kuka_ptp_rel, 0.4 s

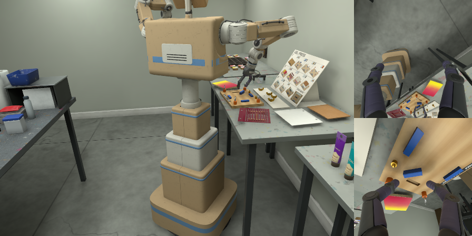R joints 95 41 -121 112 -42 -3 -5, 361 -190 894, 7 34 -94, -95 32 4, 60, tips 0 -39 146, 0 38 147. L joints 143 42 -143 90 -79 36 -63, 392 428 1130, 0 0 -100, 99 -12 0, 126, tips 0 75 146, 0 -74 147. Torso joints 557. Base. Camera -1248 -781 1412, 75 53 -40, 56 -83 -6

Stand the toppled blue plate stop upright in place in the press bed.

R: PTP_REL {A1 -4.12, A2 6.14, A3 -0.54, A4 -3.79, A5 8.79, A6 7.60, A7 -19.82}
R: GRIP(60.3)
